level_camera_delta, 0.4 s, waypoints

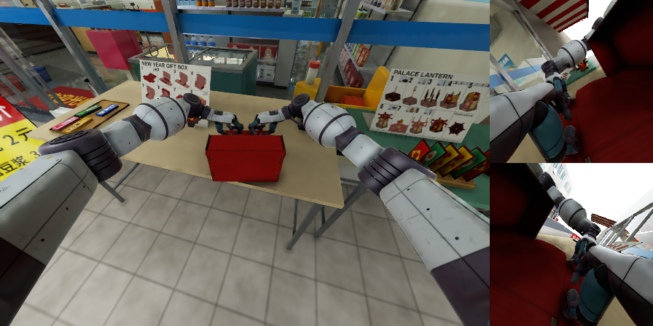R 61 527 667, -41 91 1, -91 -41 2, 5, tips 24 39 131, 27 76 133, 9 54 84. L -50 527 665, 41 91 -1, -91 41 0, 4, tips 24 -41 131, 27 -75 133, 9 -55 83. Base. Head 0 48. Camera 1345, 0 74 67, 100 0 0

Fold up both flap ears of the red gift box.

R503497501500500499508t501494503i499504502m500500509 L499498501500500501510t500507503i499496502m500500509 B500500500
